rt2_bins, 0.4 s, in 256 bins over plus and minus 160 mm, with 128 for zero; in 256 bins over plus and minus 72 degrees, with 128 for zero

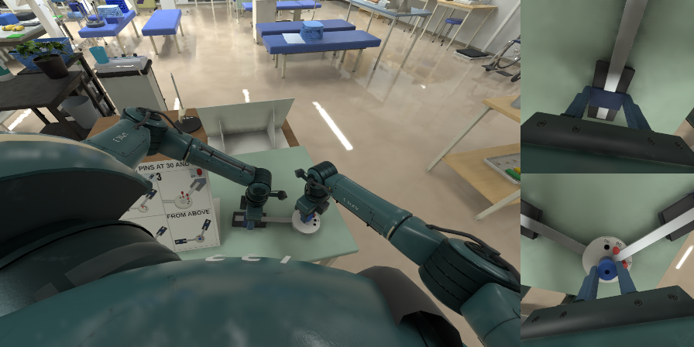R 464 77 53, 0 0 -100, 95 -32 0, 31. L 369 247 20, -8 14 -99, -87 -49 0, 57. Base. Head 31 49. Camera 96 41 647, 56 34 -75, 52 -85 0

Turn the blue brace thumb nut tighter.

0 128 128 128 128 128 128 149 128 128 128 128 128 128 144 128 128 128 128 128
